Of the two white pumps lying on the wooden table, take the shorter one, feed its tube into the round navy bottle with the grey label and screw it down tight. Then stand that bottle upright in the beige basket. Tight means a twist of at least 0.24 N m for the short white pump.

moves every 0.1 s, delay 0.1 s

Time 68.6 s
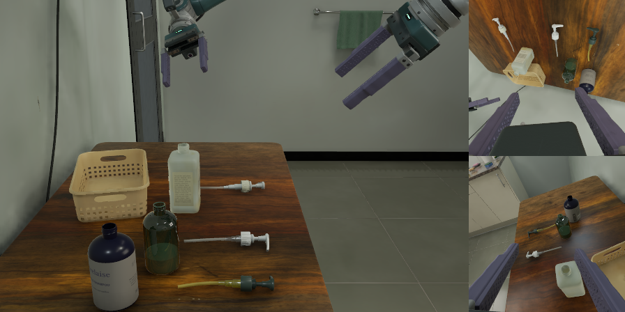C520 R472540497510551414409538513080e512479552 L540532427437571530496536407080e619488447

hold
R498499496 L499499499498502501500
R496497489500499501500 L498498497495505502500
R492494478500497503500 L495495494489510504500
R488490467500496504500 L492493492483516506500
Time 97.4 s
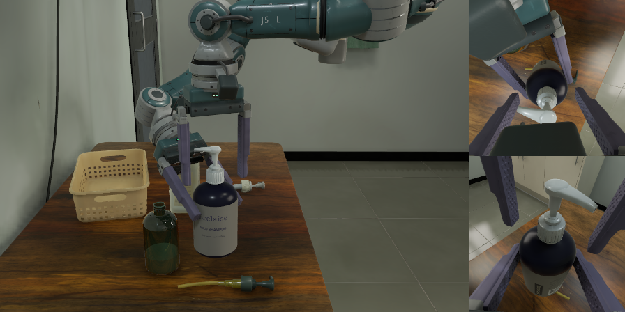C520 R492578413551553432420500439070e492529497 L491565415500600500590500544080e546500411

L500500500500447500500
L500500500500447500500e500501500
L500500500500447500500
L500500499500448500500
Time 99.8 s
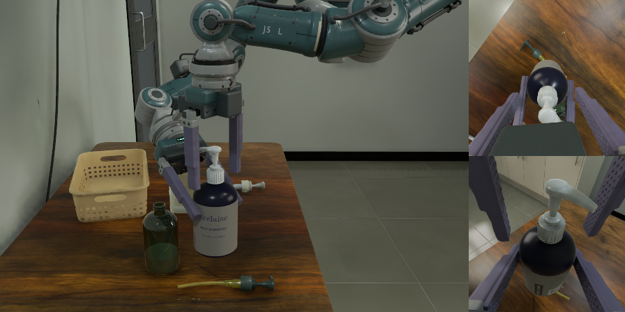C520 R492578413551553432420500439070e492529496 L491565415500600500433500426079e546507417

L500500500500500500460
L499500500500500500460
L499500500500500500460
L500500500500500500460
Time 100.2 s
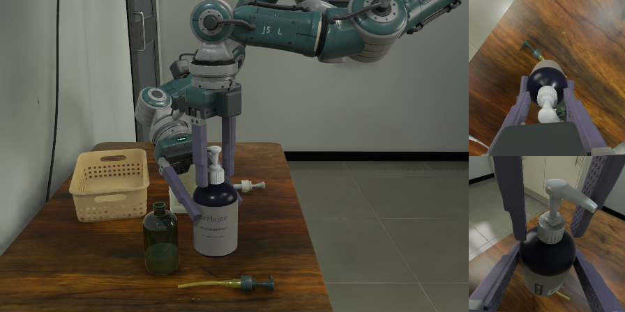C520 R492578413551553432420500439070e492529496 L491565415500600500433500426043e546507417

L500500500500500500461
hold
L500500500
hold
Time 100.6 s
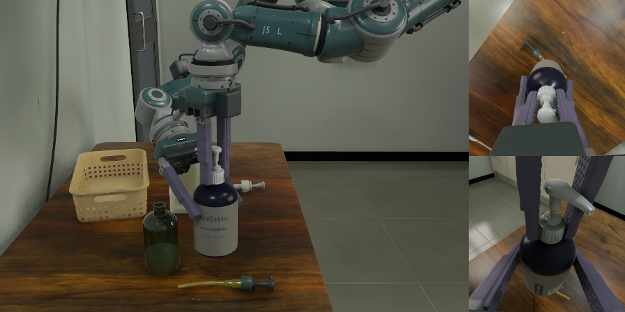C520 R492578413551553432421500439070e492529496 L491565415500600500433500426026e546507417

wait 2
L500500500500515500500
L500501500500531500500e502497495
L500501500500543500500
L501500500500549500500
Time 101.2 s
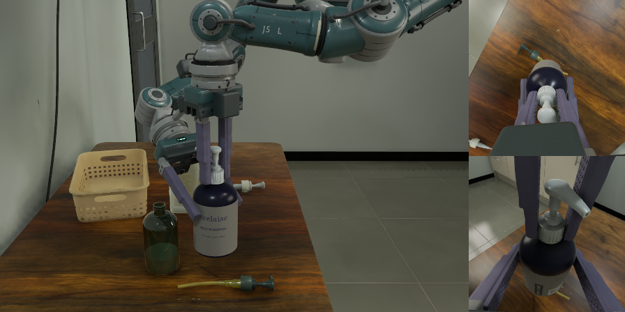C520 R492578413551553432420500439070e492529497 L491565415500600500419500441026e546506416

L500500500500552500500
L500501500500552500500
L500501500500552500500
L500500500500554500500
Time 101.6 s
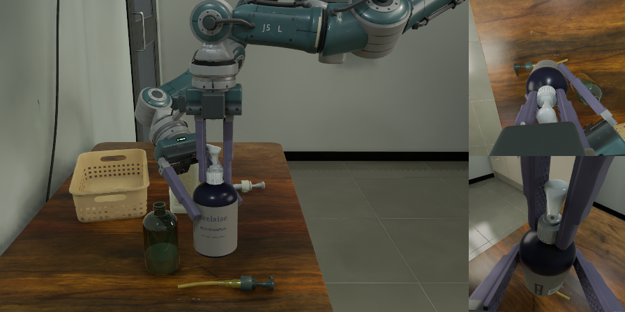C520 R492578413551553432420500440070e492529497 L491565415500600500400500509026e546505415

L500500500500554500500
L500500500500553500500
L500501500500552499500e498492497
L500501500500553499500
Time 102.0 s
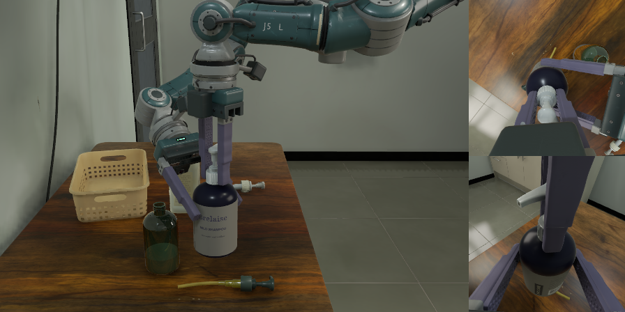C520 R492578413551553432420500440070e492529496 L491565414499600500435500576026e547504413

L500500500500552499500
L500500500500553500500
L500501500500553500500
L500501500500552499500
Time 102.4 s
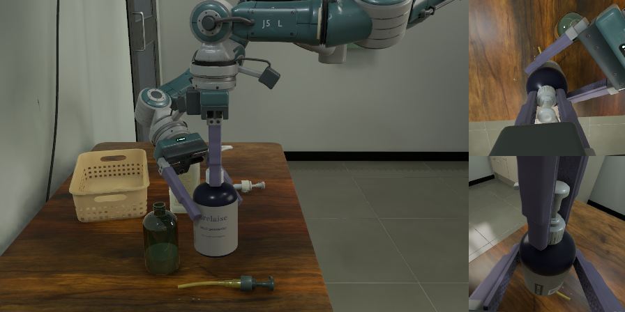C520 R492578413552552432420500440070e492529496 L491565414500600500505500600026e546502412

L500501500500547499500
L500501500500540500500
L500501500500533500500
L500501501499529500500
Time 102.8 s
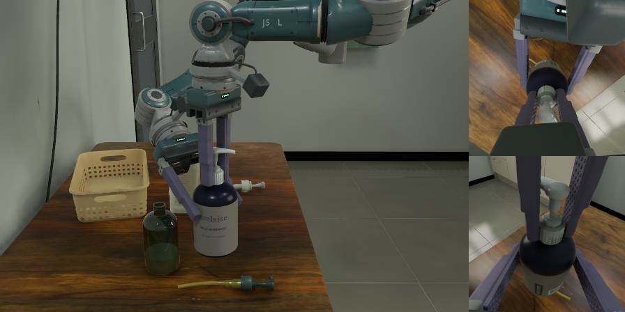C520 R492578413552553432420500440070e492529496 L491566414500600500567500575026e546501411

L500501501499524499500
L500501501500521499500
L500500501500517500500
L500500501500513500500
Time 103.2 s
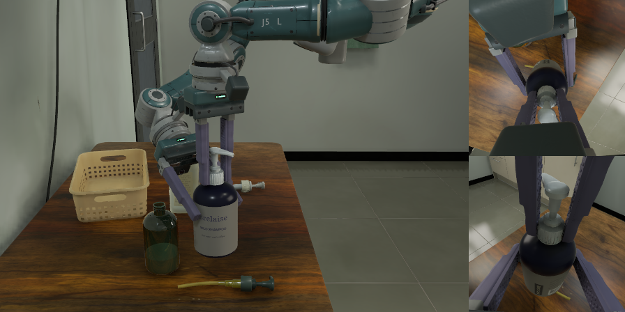C520 R492578413551552432420500440070e492530497 L491566414500600500589500546026e546500412

L500501501500509500500
hold
hold
L500500501500501500540
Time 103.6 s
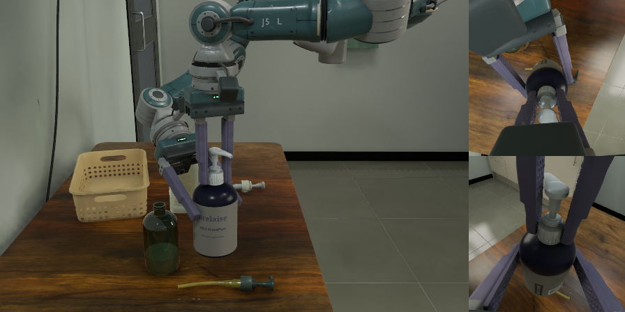C520 R492578413551553432420500440070e492530497 L491566414500600500594500535026e546500411

L500500501500501500540
L500500501500501500540
L500500500500500500540
hold
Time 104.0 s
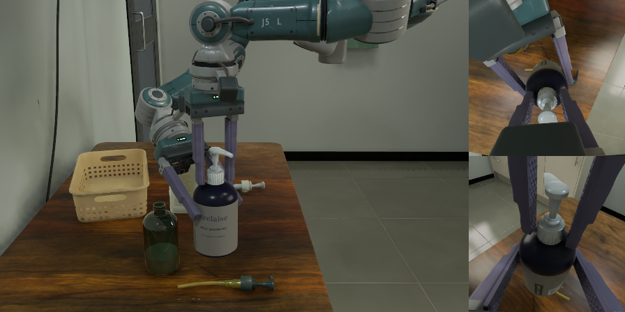C520 R492577413551553432420500439070e492529497 L491566415500600500594500535041e546500411

hold
hold
hold
hold
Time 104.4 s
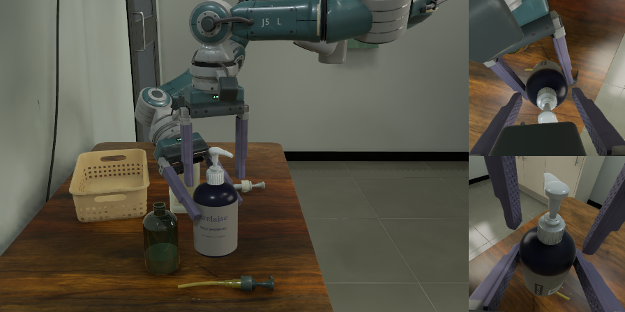C520 R492578413551553432421500439070e492529497 L491566415500600500594500535072e546500411

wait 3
L501500499
R500498500 L501498497
R499495500 L501495494
R496487502500501500500 L498490488499499502500
R491479505500503500500 L494486483498497505500
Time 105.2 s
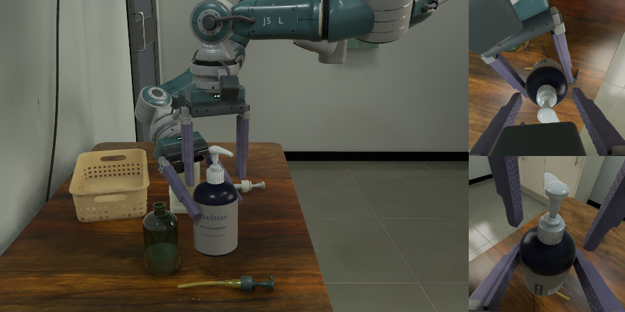C520 R492577413551553432420500439070e492530497 L491565413500600500594500535072e547500410

R482472511500507500500 L488483482498495508500
R472470518500511500500 L484484484498495509500
R462473526500515499500 L483489489498495508500e501492496
R454479534500519499500e494497542 L485494494498496507500
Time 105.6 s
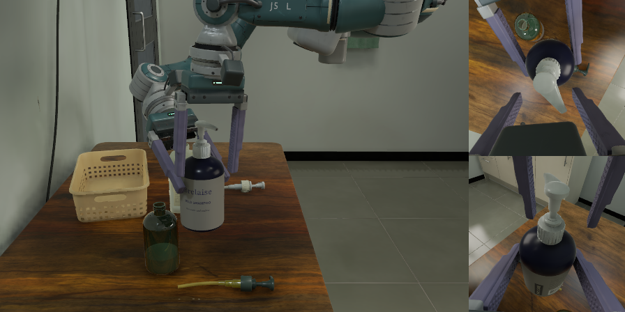C520 R485566417544554428415500448070e490530506 L487559407490599497591510540072e548498407

R452487539500521500500e498496545 L491498498498497504500
R452493544500523500500 L497499499499499502500
R454499547500523500500 L500500500
R455503550500523500500
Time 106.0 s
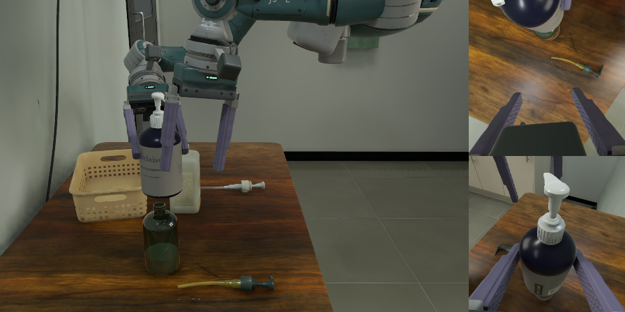C520 R465560433521554419403500475070e489529524 L483557405484598494588517544072e548496406

R457507552500523500500
R461511554501524500500
R464515556501523500500
R465518558501523500500
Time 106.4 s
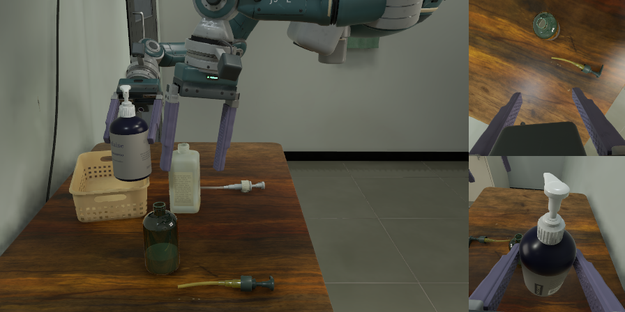C520 R448562454493554416400500508070e495527539 L483557405484598494588517543072e548496406

R468520556500522500500
R471522555499522501500
R475526552499520501500
R479530546500517500500
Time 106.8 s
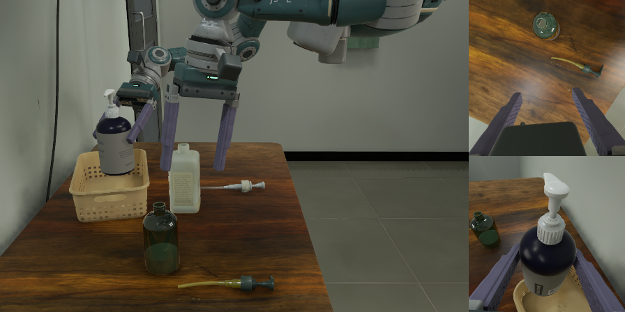C520 R434570478467553422408500539070e504527546 L483557405484598494588517543072e548496406

R485534534500513500500
R490537524500509500500
R496538512501505500500
R499534504501502500500
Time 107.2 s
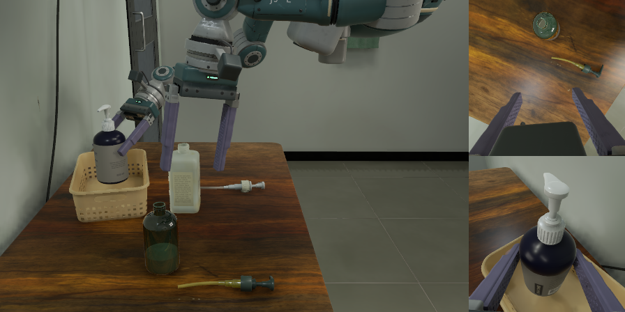C520 R427583493453552429417500556070e506531543 L483557405484598494588517543072e548496406

R500526501
R501518500
R500510500
R500506500500500500510
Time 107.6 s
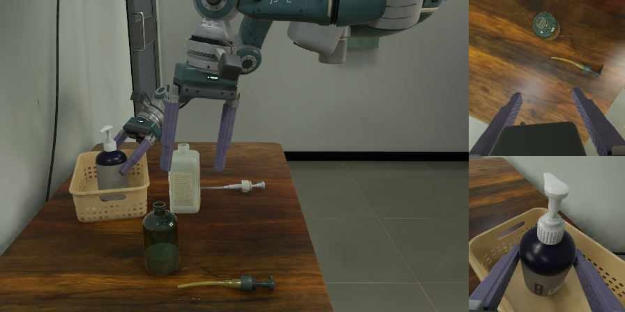C520 R427594494451553430418500557070e503533535 L483557405484598494588517543072e548496406

hold
hold
hold
hold
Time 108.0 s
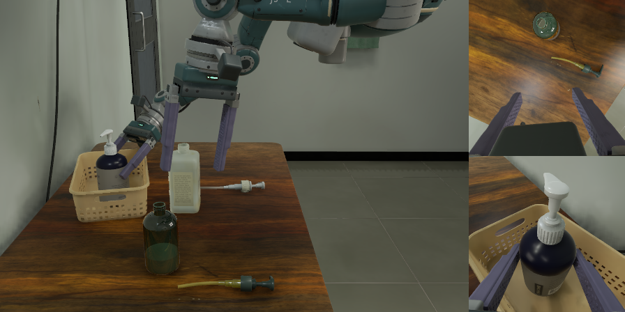C520 R427595494451553430418500557070e502533534 L483557405484598494588517543072e548496406

hold
hold
hold
R501499501
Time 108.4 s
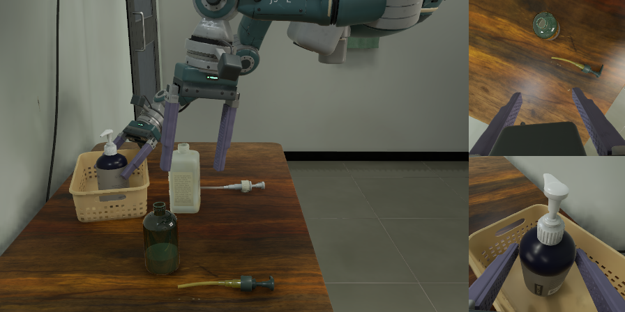C520 R427595494451553430418500557080e502533534 L483557405484598494588517543072e548496406

R503497503
R506493508
R510487514
R514479521
